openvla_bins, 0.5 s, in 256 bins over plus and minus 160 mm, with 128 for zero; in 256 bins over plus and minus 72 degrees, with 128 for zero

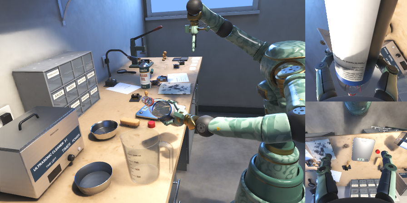R 188 -242 997, 8 91 41, -25 41 -87, 83, tips 0 -50 96, 0 49 97. L 40 33 795, -73 -25 63, -39 91 -9, 57, tips 0 34 97, 0 -34 97. Camera 519, -7 -91 -41

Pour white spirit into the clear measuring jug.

128 128 128 128 128 128 255 128 128 128 128 128 128 138 132 117 147 132 108 128 128 128 128 128 128 128
